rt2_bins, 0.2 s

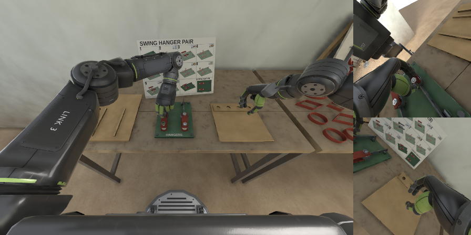R 435 -288 119, -1 -1 -100, 97 25 -1, 24, tips 15 27 124, 24 66 125, 6 66 125, -10 40 66, -21 39 59. L 477 58 55, -4 1 -100, 96 -29 -4, 20, tips 15 -29 124, 23 -64 125, 6 -65 125, -10 -41 59, -22 -40 53. Base. Head 0 50. Camera 99 -2 463, 64 0 -77, 0 -100 0

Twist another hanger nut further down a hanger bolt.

0 128 128 128 128 128 128 191 128 128 128 128 128 128 128 128 128 128 128 128 128 128 128 128 129 128 128 126 176 198 128 129 129 128 127 129 128 128 128 128 128 130 129 129 130 128 128 128 128 128
